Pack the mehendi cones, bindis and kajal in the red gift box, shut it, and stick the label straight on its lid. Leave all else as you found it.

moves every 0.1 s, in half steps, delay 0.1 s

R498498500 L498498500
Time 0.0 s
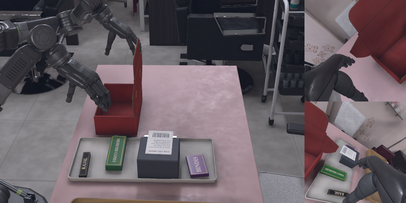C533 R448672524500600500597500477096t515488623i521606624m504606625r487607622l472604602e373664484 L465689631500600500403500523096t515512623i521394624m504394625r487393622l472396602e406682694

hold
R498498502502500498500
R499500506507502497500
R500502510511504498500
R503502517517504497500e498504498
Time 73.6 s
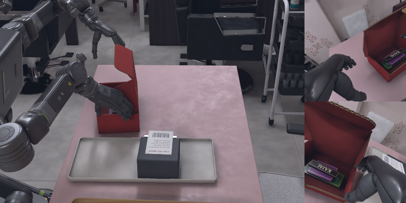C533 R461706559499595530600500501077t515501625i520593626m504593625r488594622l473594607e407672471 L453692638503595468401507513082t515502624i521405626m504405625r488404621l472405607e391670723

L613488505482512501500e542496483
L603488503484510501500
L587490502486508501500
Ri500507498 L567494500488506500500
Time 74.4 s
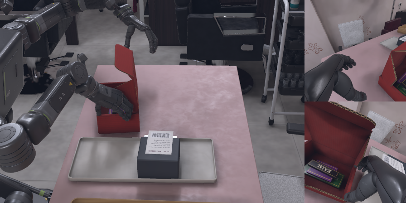C533 R461706559499595530600501501078t515500625i521592625m504593625r488594622l473594607e408672471 L482689639498587451403510522082t515502624i521405626m504405625r488404621l472405607e402671718

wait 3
Rt497500500
hold
Rt497500501i500507500
hold
hold
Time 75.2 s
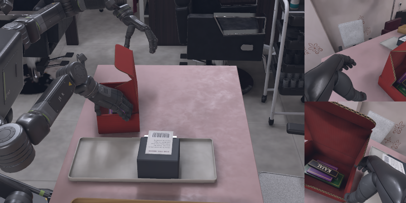C533 R461706559499595530600500501078t515500624i521593625m504593625r488594622l473594607e408672471 L481689639498587451403510522082t515502624i521405626m504405625r488404621l472405607e402671717

hold
L522500492t500496500i500502500m500502500r500503500l500503501
L544500484t500491500i500508500m500508500r500509500l500508502
L557500478502500502500t500488500i500511500m500512500r500513500l500506502
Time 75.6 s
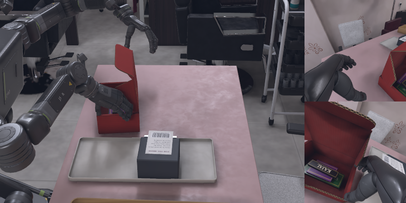C533 R461706559499595530600501501079t515500625i521595626m504593625r488594622l473594607e408672471 L482689638498587451403510522081t515501624i521405626m504405626r488405621l472406607e403671717

Ri500505499 L556500474t500496500i500501500m500501500r500505500l500501500
Ri500504499 L542500461t501482499i499508500m500504499r500504500l500500499
L521500451t500497500i500504500m500504500r500502500l499499499
Rt497500499 L502500445t501488499i500508499m500506499l499500499e522488482
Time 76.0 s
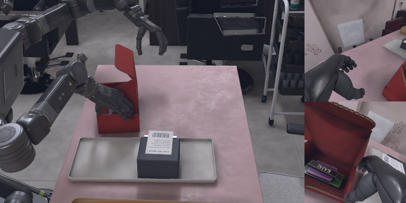C533 R461706559499595530600501501079t515500625i521594626m504593625r488594622l473594607e408672471 L492688633497588452403509522062t515489624i521413626m504412625r488414621l473416610e413670711

L487500451500500498500t500505500i500500499m500503500
L472498464i500499500l499497498
Ri499504499 L463500483501500496500l499496498
Rt496501500 L459498490501502492500l499496498
